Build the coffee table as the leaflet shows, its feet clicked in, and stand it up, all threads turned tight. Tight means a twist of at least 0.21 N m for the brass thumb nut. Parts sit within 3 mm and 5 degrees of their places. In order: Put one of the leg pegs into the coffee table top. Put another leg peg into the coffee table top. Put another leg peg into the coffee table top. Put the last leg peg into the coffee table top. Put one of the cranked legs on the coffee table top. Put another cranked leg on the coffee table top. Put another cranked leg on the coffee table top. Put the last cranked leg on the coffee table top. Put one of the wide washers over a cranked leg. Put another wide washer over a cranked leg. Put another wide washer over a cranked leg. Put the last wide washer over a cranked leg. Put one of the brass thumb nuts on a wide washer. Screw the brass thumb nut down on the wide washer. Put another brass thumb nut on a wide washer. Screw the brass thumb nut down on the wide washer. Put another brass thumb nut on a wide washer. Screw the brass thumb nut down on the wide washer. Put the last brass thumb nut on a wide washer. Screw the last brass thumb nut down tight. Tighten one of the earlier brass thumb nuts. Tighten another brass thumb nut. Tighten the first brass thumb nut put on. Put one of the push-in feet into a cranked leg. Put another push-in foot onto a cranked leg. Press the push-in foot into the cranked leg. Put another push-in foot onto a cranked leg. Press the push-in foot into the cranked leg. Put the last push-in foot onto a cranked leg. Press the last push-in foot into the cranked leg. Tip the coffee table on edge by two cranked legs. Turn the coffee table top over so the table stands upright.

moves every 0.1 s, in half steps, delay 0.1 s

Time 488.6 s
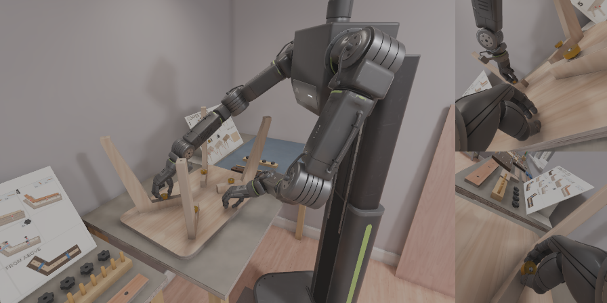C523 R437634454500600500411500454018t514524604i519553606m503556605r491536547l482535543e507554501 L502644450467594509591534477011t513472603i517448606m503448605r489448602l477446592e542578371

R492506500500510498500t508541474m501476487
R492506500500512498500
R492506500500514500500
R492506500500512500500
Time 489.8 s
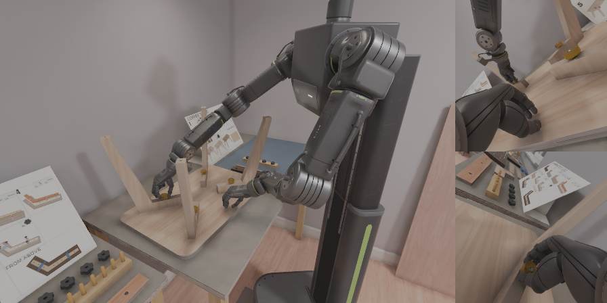C523 R437634454500600500409500459018t516524604i520552605m503556605r491536547l482535543e507555500 L502643450467594509591534477010t513471604i517448606m503448605r489448602l477446592e542578371

Rt500499500i500501500m500501500
Rt500499500i500501500m500501500
Rt501499499i500502499m500502499 L495522493t498524502
Rt501499499i500502499
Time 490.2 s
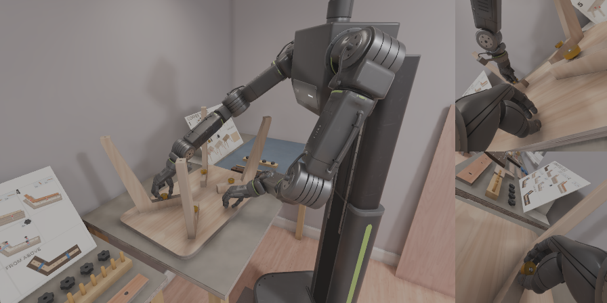C523 R437634454500600500409500459023t515521604i521555606m503559606r491536547l482535543e507555500 L502643450467594509591534477010t513471604i517448606m503448605r489448602l477446592e542578371

Rt499493500i499508500m500508500r500499502l500500501
Rt498491500i499511500m501510500r500499503l500498504
Ri499508500m502506500l500499503
Rt498497500i500504500m502501500r500499505l501498504
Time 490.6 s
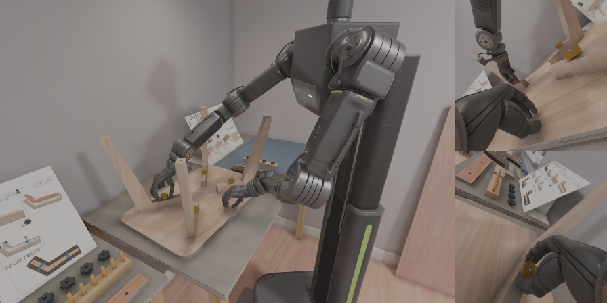C523 R437634454500600500409500459038t515514604i520564605m504567605r491535549l481534545e507555500 L502643450467594509591534477011t513472604i517448606m503448605r489448602l477446592e542578371

Rm501498500l501499503
Rr500500504l501499503
R495500497r500500502 Lt498524501
R495482497r500500502l500500501
